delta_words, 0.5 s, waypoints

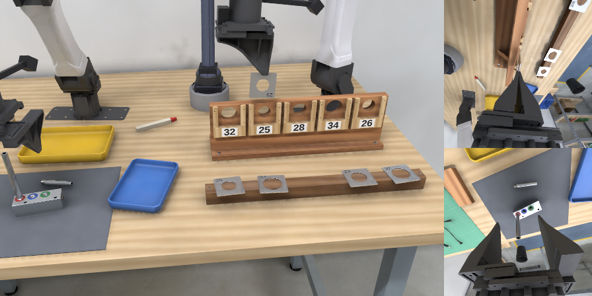R -358 384 617, 1 100 0, 100 -1 -4, 75. L 74 315 765, -5 100 -8, 9 -7 -99, 0. Camera 501, -1 54 84, 100 2 0

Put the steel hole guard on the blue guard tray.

R right 0 L left 76 down 6 near 23 tipnear 11 cw 1 tipright 3 close 1
